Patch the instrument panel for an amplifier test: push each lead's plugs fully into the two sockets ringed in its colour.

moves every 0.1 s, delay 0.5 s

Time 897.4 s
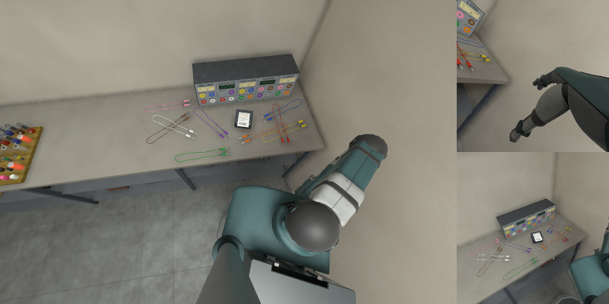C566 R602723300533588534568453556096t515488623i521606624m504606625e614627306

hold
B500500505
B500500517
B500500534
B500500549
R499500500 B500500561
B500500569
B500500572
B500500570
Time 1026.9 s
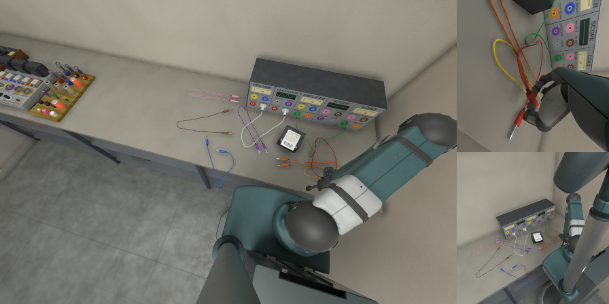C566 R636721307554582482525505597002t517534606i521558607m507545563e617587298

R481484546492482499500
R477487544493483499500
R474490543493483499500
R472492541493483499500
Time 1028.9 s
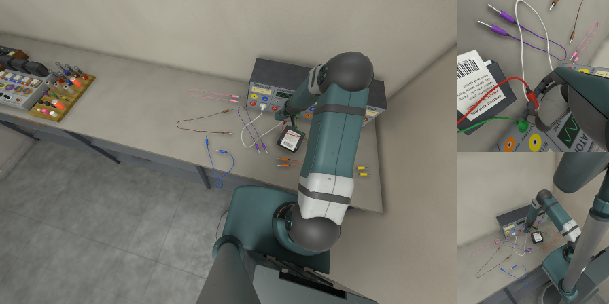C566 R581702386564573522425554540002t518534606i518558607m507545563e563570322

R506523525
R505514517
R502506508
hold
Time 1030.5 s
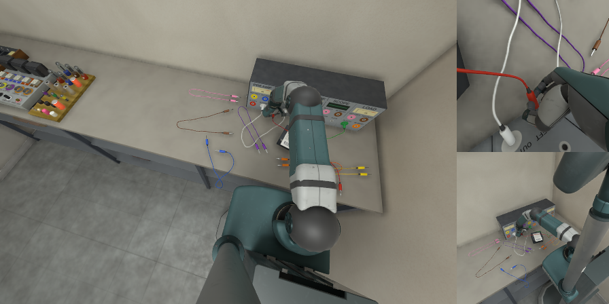C566 R574723411561574528422562507002t518534606i518558607m507545563e559605334

R500500500
hold
R500500501t502519489i504483490
R501500504501500500500t502520488i504483489
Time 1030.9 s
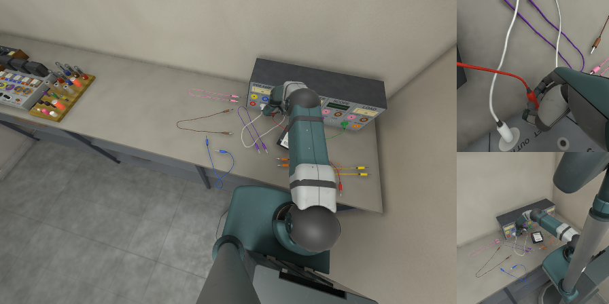C566 R574723413561574527422562507002t518534606i518558607m507545563e559607334

R502500506
R502500506501500500500i504482489
R502500506
R502499508501500500500
R502499508
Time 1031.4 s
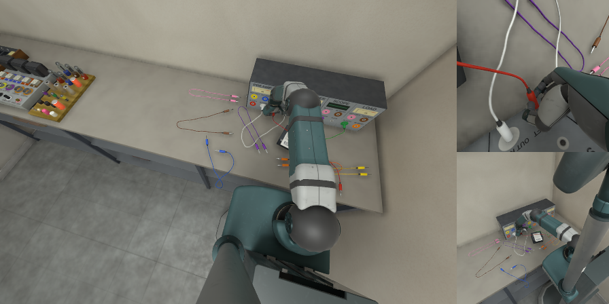C566 R574723413561574528422562507002t518534606i518558607m507545563e559607334

hold
hold
R500499501t501517490i503484490
R500499500t500507497i501493497
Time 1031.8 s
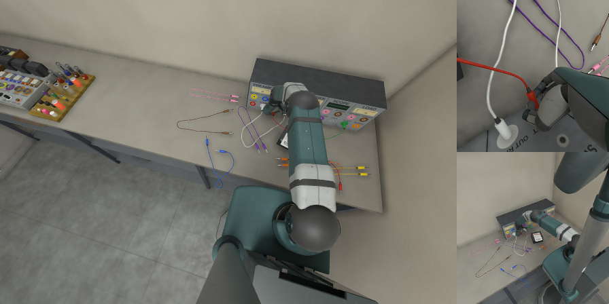C566 R575723416562573528422562508002t518534606i518558607m507545563e559610334

Rt500499500i499500500
R499500499t500497500i499502500
R498500496500501500500t501497501i500503500
R497500492t500498499
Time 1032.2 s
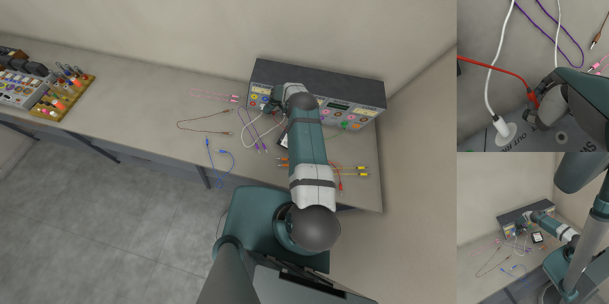C566 R575723417562573528422562508002t518534606i518558607m507545563e559611334

R497499490501501500500
R496499489501501500500
R496499490t500501500i500501500m500499503
R497500491500501500500m500499507
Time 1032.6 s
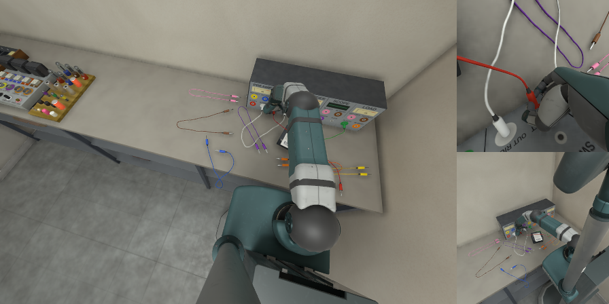C566 R575723416562573528422562509006t518531606i518560608m507545563e559609334

R498500494m500498507
Rm500500506
R500500500500500500500m499500505
hold
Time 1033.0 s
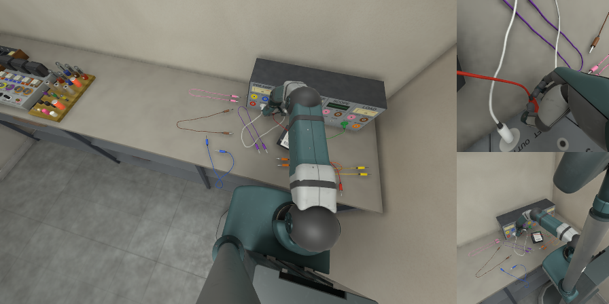C566 R574723412562573529422562510008t518531605i518561608m507545563e559605334

hold
hold
Rt499505500i500495500
hold
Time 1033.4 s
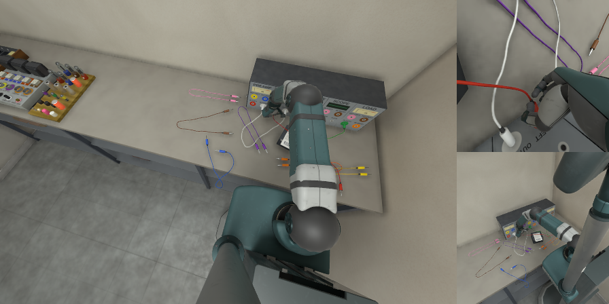C566 R573723410562574528422561511006t518532606i518562608m507543571e558603334

Ri500495500
Ri501495500
Rt500501500i501495500
Rt500497501i500495500
Rt500499499i500498498
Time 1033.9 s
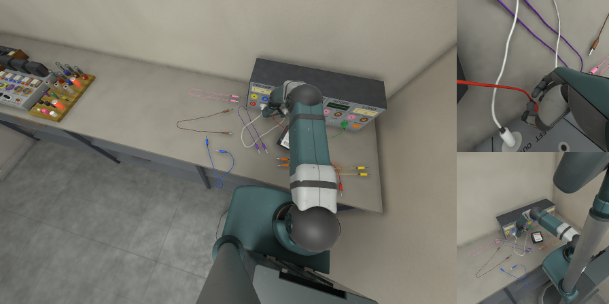C566 R573723410562573528422561511003t518534606i518560608m506543573e558603334

Rt501506497i501493496m500501498
Rt501512494i502490493m501500497
Rt501513493i502489493
R500500501t501510495i501491495m500500497
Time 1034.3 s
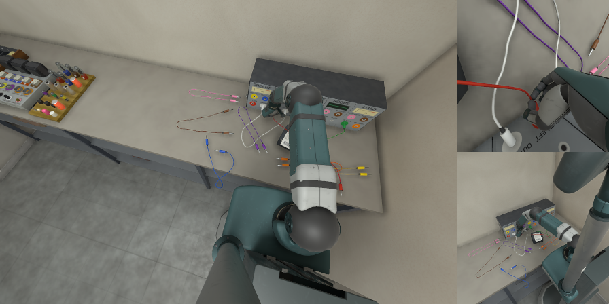C566 R573723410562573528422561511000t518535606i519555609m506543573e558603334

R501500504t501508496i500493496m500500497
R502500507t501509495i501492495m500500497
R503499510t500511495i502491495m500500497
R503499511t499511494i500490494m500500497
